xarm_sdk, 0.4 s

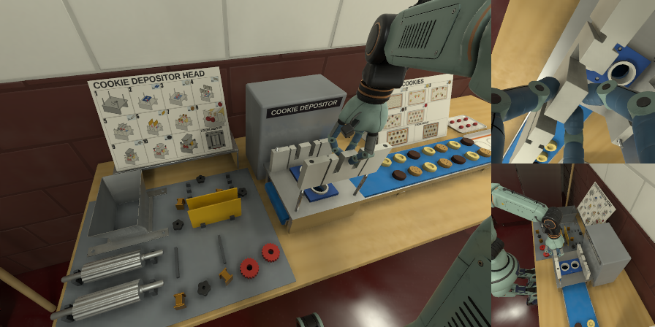R 357 -169 1085, -1 0 -100, 100 1 -1, 18, tips 0 -22 147, 11 9 144, -13 8 144. Base. Camera 56 186 1437, 68 -21 -70, -29 -96 0
arm.set_servo_cartesian([357.0, -169.3, 1085.4, -179.2, 0.2, 90.8])
arm.set_gripper_position(107)
arm.move_thumb(0.0, -21.7, 147.1)
arm.move_index(11.2, 8.6, 144.3)
arm.move_middle(-12.7, 8.2, 144.1)
base.move(0.0, 0.0, 0.0)

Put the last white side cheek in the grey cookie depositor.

arm.set_servo_cartesian([357.5, -169.6, 1079.7, -178.7, 0.1, 91.3])
arm.set_gripper_position(16)
arm.move_thumb(0.0, 0.3, 136.2)
arm.move_index(9.6, -5.9, 139.3)
arm.move_middle(-11.7, -3.9, 140.7)
